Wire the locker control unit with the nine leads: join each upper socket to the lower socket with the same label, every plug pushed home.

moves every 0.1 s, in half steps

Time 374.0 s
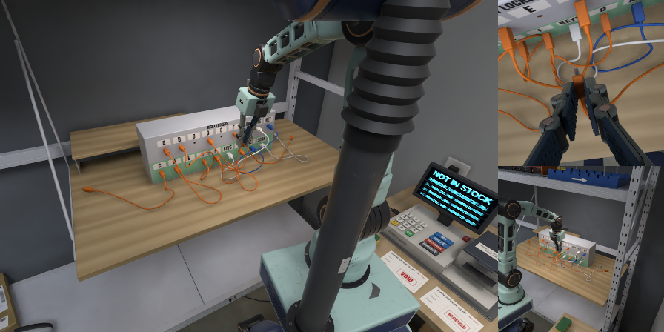C532 R499603454478596519585509553012e552502369

R452506511529502503500
R457508517523502503500
R466510521513500501500
R478508517504500500500
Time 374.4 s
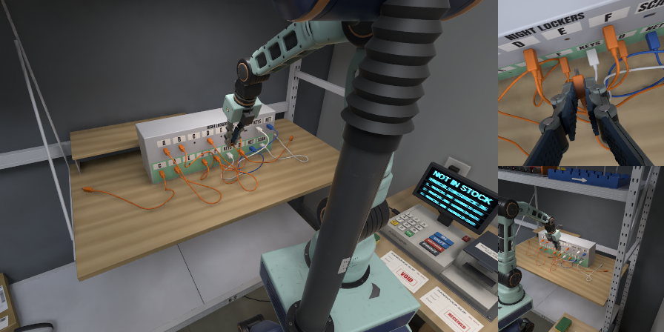C532 R490604457478591534585501552012e550502369

hold
hold
hold
hold
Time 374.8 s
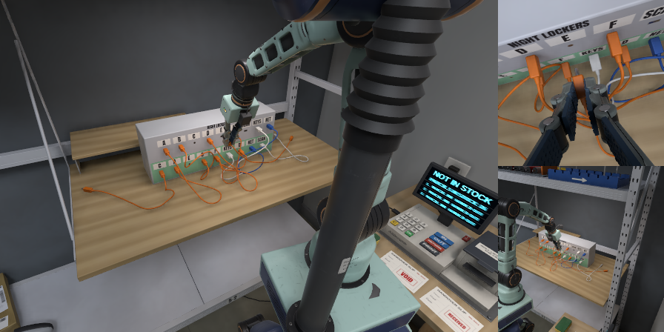C532 R489605459478591535585500552012e549502370

R491500518500498500500
R484502530
R484504528499498502500
R489500517
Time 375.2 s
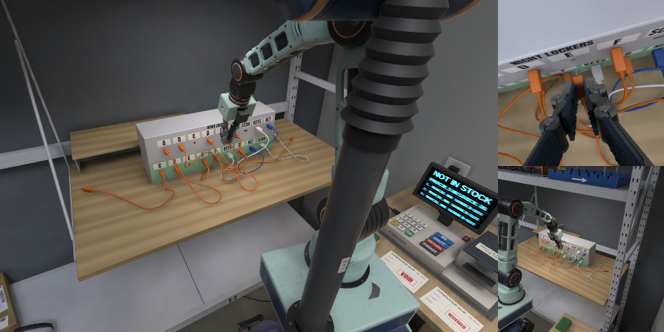C532 R486606463478591535585501553012e547503374

R491496511
R491500511
R491502511
R493500512
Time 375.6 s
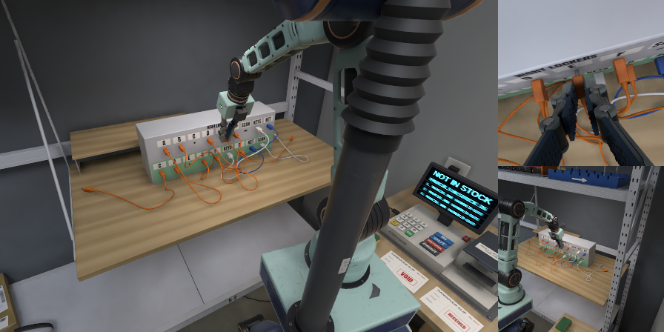C532 R485605465477591535585501553012e546504376

R492500514
R490502515
R489502517
R488502519
